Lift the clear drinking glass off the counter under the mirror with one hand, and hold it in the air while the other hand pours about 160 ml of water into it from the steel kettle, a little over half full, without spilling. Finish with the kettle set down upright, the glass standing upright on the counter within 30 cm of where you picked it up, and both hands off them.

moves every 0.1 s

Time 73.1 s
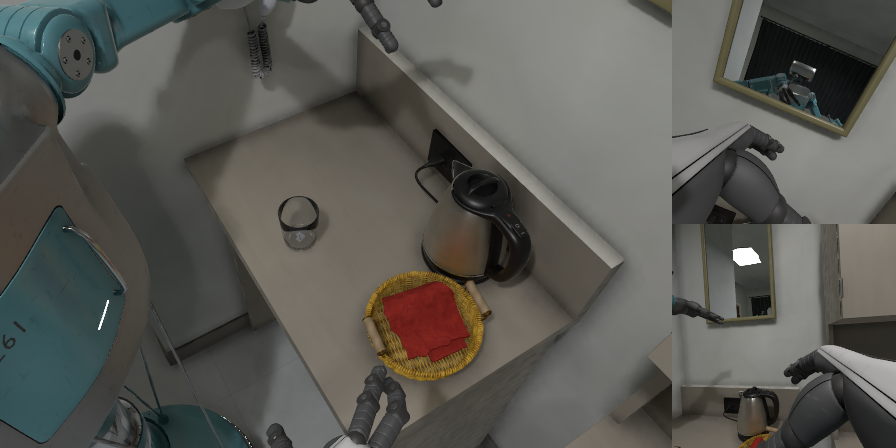C553 R498635296495556582587461532096t515488623i521606624m504606625e421651223 L521595397577543453447502415096t515512623i521394624m504394625e441617451

hold
Lt500502499i500498499
Lt500508497i500491496m500495498
Lt499515492i500485491m500486492
Lt500520487i500478485m500483489
Lt500517487m500484488
Lt501511490i500489490
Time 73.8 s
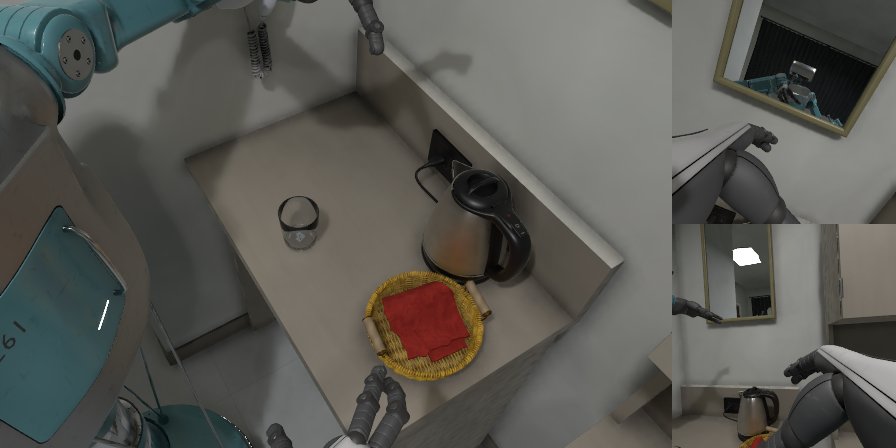C553 R498635296495556582587461532096t515488623i521606624m504606625e421651223 L521595397577543453447502415096t515532612i521376613m504378615e441617451

Lt501505495i500494494m500492493
Lt499502498
Lt500500499i500501500m500499499
L502503503501500500500t499494505i500510507m500508507
L505508507503500499500t500488509i500513510m500512510
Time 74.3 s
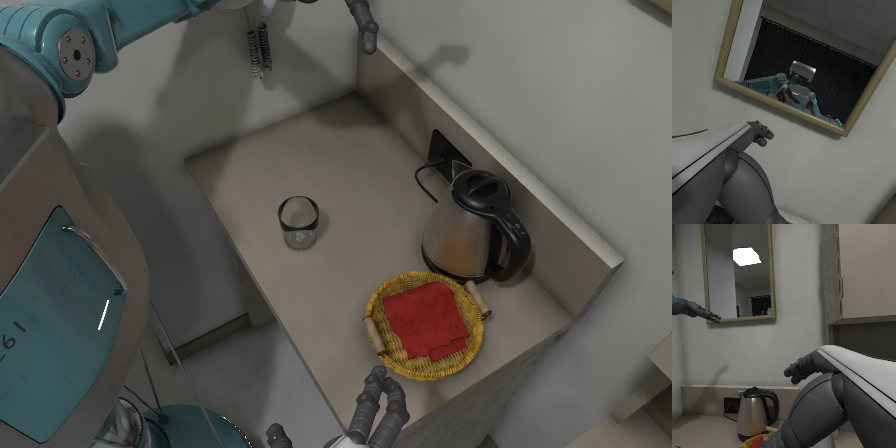C553 R498635296495556582587461532096t515488623i521606624m504606625e421651223 L521596398577543453447502415096t515535607i521373610m504372611e441617450

L509514511505501498500m500511508
L512520515507501497500t500491506i500505504m500506504
L516527520510501497500t500499502m500501500
L520534525513501496500t500495502i500507502m500504501e477528493
L523539527515501495500t500503497i500501500m500500501e475523494
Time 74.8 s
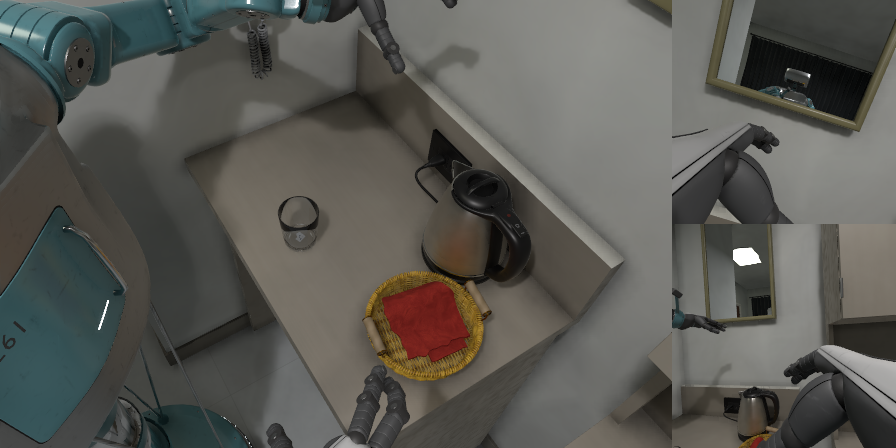C553 R498635296495556582587461532096t515488623i521606624m504606625e421651223 L529608407578546458446518418096t515524617i521384618m504383618e433632447

L523542526517500495500t500500499m500500501
L523543524518500496500t500498501i500499500m500499500
L523544521520500497500t500488505i500507503m500505501
L522545515522500498500t500499501i500498499m500501500e499511493
L521546510524499500500t500503499i500497499m500499500e505512491
